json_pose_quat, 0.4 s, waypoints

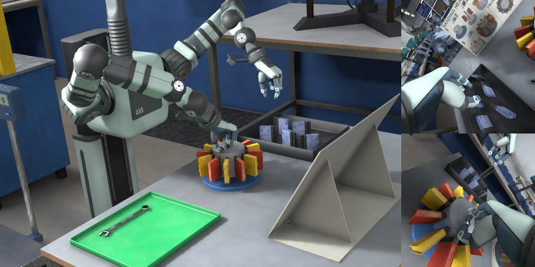R 459 -36 101, 2 0 -100, 22 98 1, 3, tips 15 27 90, 16 49 90, 5 36 54, -8 35 48. L 446 246 181, 0 1 -100, -100 4 0, 14, tips 13 -21 104, 13 -57 105, 5 -37 63, -8 -28 56. Base. Camera 1416 -1277 784, -60 71 -37, 79 61 -9
{"right": {"position": [0.459, -0.036, 0.101], "rotation": [0.008, 0.112, 0.994, 0.002], "gripper": 0.003, "thumb": [0.015, 0.027, 0.090], "index": [0.016, 0.049, 0.090], "middle": [0.005, 0.036, 0.054], "ring": [-0.008, 0.035, 0.048]}, "left": {"position": [0.446, 0.246, 0.181], "rotation": [0.003, -0.694, 0.720, 0.002], "gripper": 0.014, "thumb": [0.013, -0.021, 0.104], "index": [0.013, -0.057, 0.105], "middle": [0.005, -0.037, 0.063], "ring": [-0.008, -0.028, 0.056]}, "base": [0.000, 0.000, 0.000]}

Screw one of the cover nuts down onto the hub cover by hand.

{"right": {"position": [0.460, -0.037, 0.100], "rotation": [0.004, 0.522, 0.853, 0.005], "gripper": 0.000, "thumb": [0.015, 0.033, 0.088], "index": [0.017, 0.043, 0.089], "middle": [0.005, 0.037, 0.053], "ring": [-0.008, 0.036, 0.047]}, "left": {"position": [0.447, 0.246, 0.180], "thumb": [0.014, -0.021, 0.104]}}
